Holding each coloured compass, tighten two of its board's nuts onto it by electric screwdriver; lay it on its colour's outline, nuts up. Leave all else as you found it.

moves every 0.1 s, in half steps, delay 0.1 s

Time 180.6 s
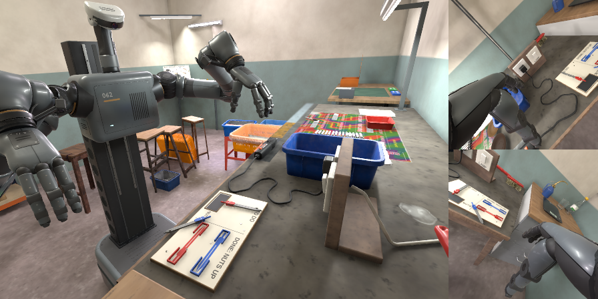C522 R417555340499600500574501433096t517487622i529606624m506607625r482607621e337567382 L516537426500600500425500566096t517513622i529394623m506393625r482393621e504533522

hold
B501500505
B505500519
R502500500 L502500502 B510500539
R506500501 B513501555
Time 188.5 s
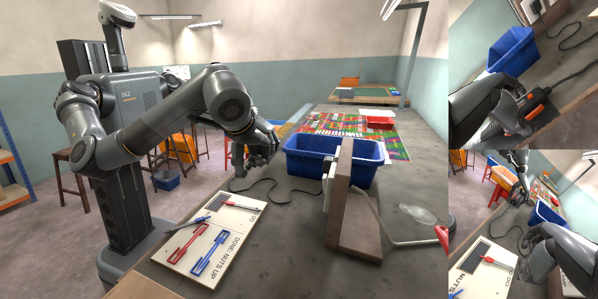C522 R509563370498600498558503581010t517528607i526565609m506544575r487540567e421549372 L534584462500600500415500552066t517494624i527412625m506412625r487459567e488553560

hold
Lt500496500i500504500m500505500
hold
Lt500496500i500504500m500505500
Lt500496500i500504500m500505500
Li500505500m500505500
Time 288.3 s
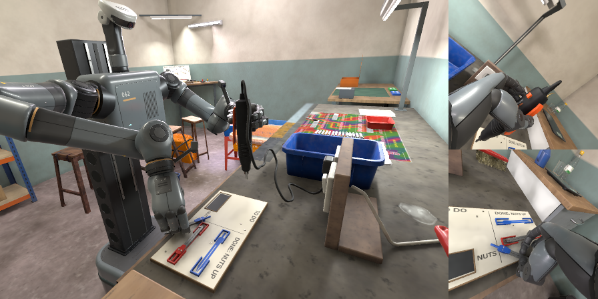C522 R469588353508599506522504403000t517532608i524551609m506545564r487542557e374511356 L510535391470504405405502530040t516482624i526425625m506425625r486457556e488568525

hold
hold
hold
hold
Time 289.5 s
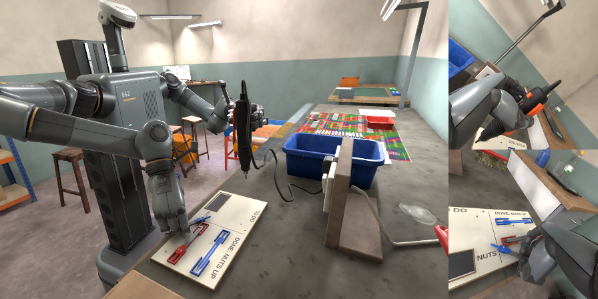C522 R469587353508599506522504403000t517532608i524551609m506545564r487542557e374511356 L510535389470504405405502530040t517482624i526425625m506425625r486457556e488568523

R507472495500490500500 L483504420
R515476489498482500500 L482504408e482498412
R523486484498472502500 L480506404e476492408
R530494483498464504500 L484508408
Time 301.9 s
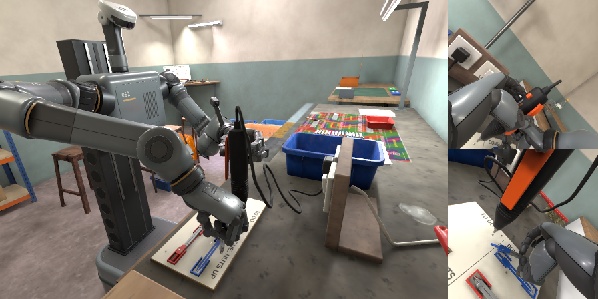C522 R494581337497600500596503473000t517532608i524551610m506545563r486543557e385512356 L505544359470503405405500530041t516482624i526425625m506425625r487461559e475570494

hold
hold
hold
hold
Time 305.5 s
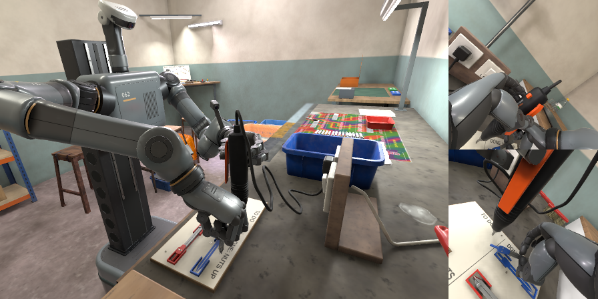C522 R494581337497600500596503473000t517531609i524550609m506545563r486543557e385512356 L505546359470503405405500530041t516482624i526425625m506425625r487461559e474571494

hold
Rt503511494
hold
hold
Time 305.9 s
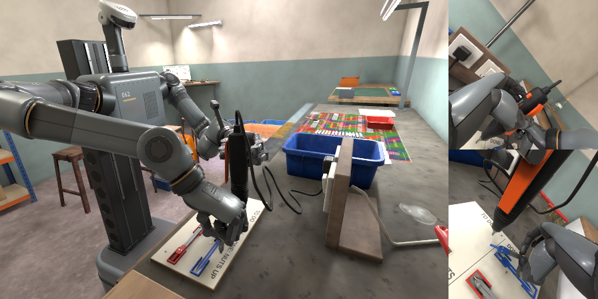C522 R494581337497600500596503473000t517531609i524550609m506545563r486543557e385512356 L505546359470503405405500530041t516482624i526425625m506425625r487461559e474571494

hold
hold
L500498500
L500498498
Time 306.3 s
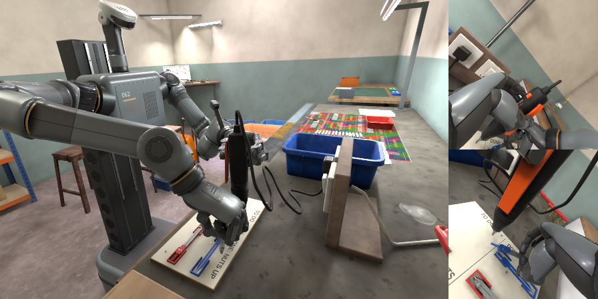C522 R494581337497600500596503473000t518533608i524552610m506545563r486543557e385512356 L505546359470503405405500530041t516482624i526425625m506425625r487461559e474571494

L500498496
L500498498
L500500500
L500502502
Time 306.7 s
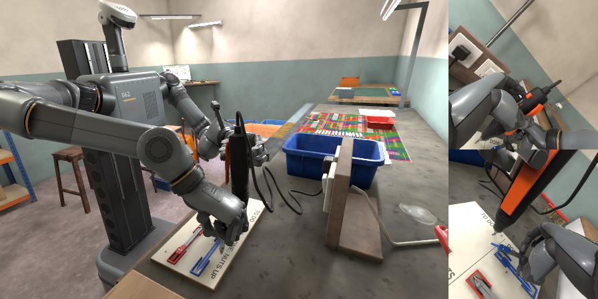C522 R494582337497600500596503473000t518533608i524552610m506545563r486543557e385512356 L505546358470503405405501530041t516482624i526425625m506425625r487461559e474571493

L498502502
L498502502
L500502500
L500496502
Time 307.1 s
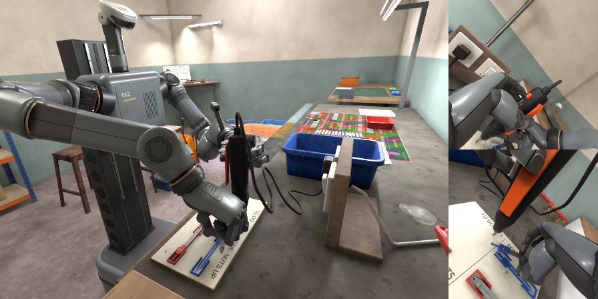C522 R494581337498600500596503473000t518533608i524552610m506545563r486543557e385512356 L505547358470503405405501530041t516482624i526425625m506425625r487461559e473571493

L500496502
hold
hold
hold
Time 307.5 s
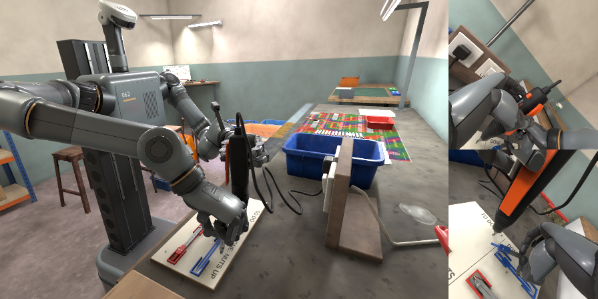C522 R494582337497600500596503473000t518533608i524552610m506545563r486543557e385512356 L505547358470503405405501530041t516482624i526425625m506425625r487461559e474571493

hold
hold
hold
L500490500
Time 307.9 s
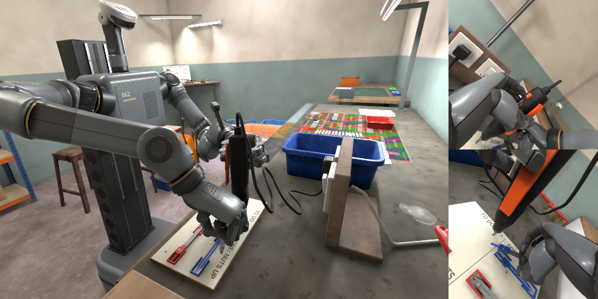C522 R494581337497600500596503473000t518533608i524552610m506545563r486543557e385512356 L505547358470503405405500530041t516482624i526425625m506425625r487461559e474571493

L500484500
L498482502
Rt502509496i499492495 L498484502
hold
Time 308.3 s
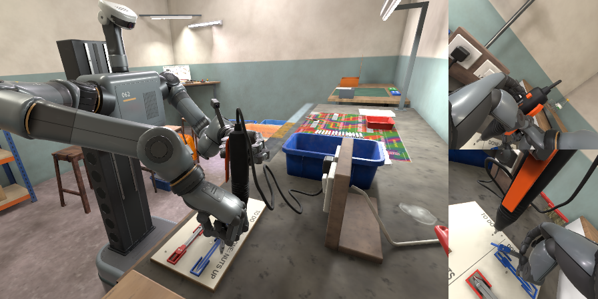C522 R494581337497600500596503473000t518533608i524552610m506545563r486543557e385512356 L505544358470503405405500530041t516482624i526425625m506425625r487461559e475570493

hold
hold
hold
hold
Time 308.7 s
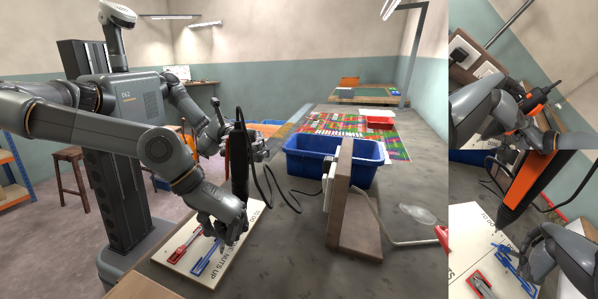C522 R494581337497600500596503473000t518533608i524552610m506545563r486543557e385512356 L505544358470503405405501530041t516482624i526425625m506425625r487461559e475570493

hold
hold
hold
hold
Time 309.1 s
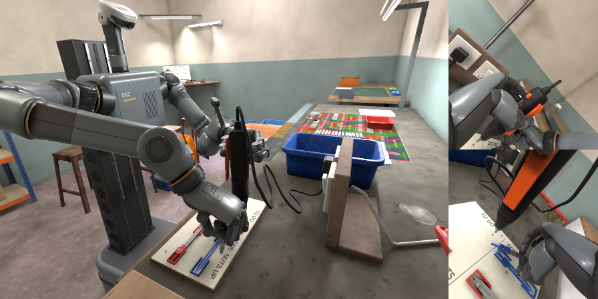C522 R494581337497600500596503473000t518533608i524552610m506545563r486543557e385512356 L505544358470503405405500530041t516482624i526425625m506425625r487461559e475570493

hold
hold
hold
Ri499491494
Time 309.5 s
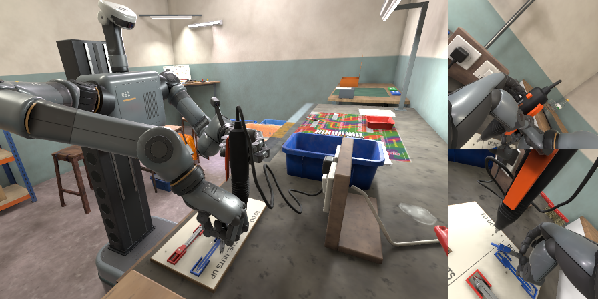C522 R494581337497600500596503473000t518533608i524552610m506545563r486543557e385512356 L505544358470503405405500530041t516482624i526425625m506425625r487461559e475570493

hold
hold
hold
hold
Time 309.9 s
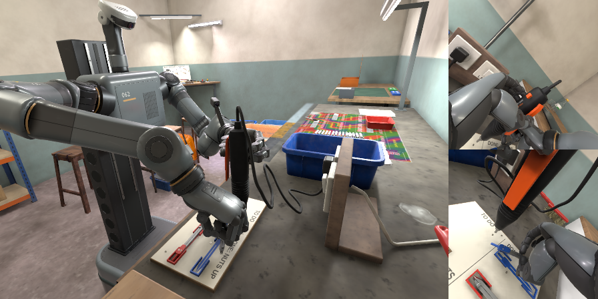C522 R494581337497600500596503473000t518532608i524552610m506545563r486543557e385512356 L505544358470503405405500530041t516482624i526425625m506425625r487461559e475570493

hold
hold
hold
hold
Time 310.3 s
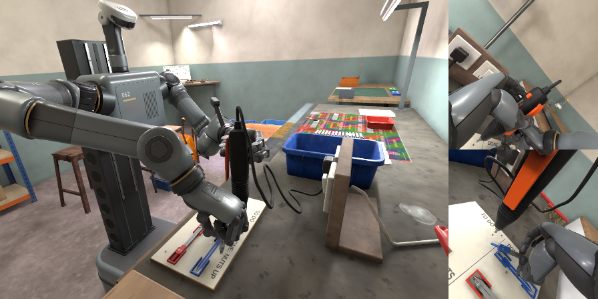C522 R494581337497600500596503473000t518532608i524552610m506545563r486543557e385512356 L505544358470503405405500530041t516482624i526425625m506425625r487461559e475570493

hold
L496500504
L493502507
L495504506
